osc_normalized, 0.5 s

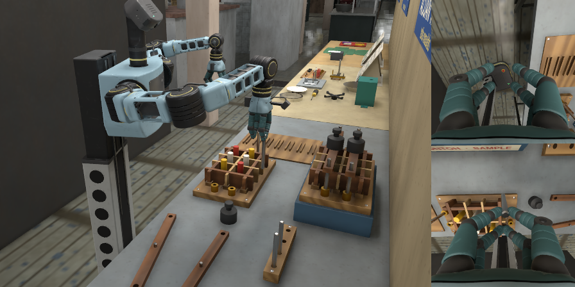R 493 -161 235, -1 -2 -100, -28 -96 2, 5, tips 19 -7 130, 19 14 130, -19 5 130, -19 -4 130. L 272 498 217, 0 0 -100, 94 -35 0, 28, tips 18 22 131, 19 -22 131, -19 -22 131, -19 21 131. Base. Camera 488 -1312 693, -11 91 -39, 99 12 0

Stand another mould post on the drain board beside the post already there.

[-0.185, 0.708, 0.005, -0.014, 0.000, 0.000, 1.00, 0.000, 0.000, 0.000, 0.000, 0.000, 0.000, 0.000, 0.000, 0.000, 0.000, 0.000, 0.000, 0.000, 0.002, -0.001, 0.000, 0.000, 0.000, 0.50, 0.000, 0.000, 0.000, 0.000, 0.000, 0.000, 0.000, 0.000, 0.000, 0.000, 0.000, 0.000, 0.000, 0.000, 0.000]
